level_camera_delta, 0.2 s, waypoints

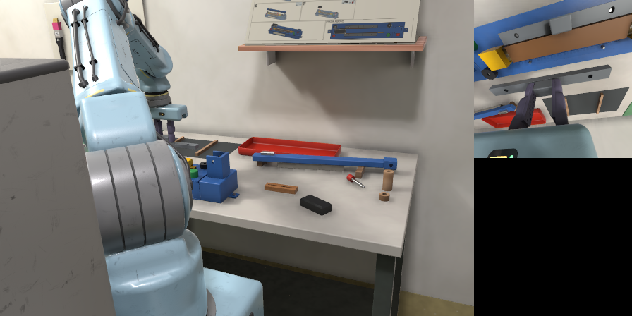R -219 332 1073, 1 100 0, -91 1 42, 26. Base. Camera 454, -2 35 94, 100 5 0

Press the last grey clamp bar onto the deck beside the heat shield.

R460527503500500500492 B500500500
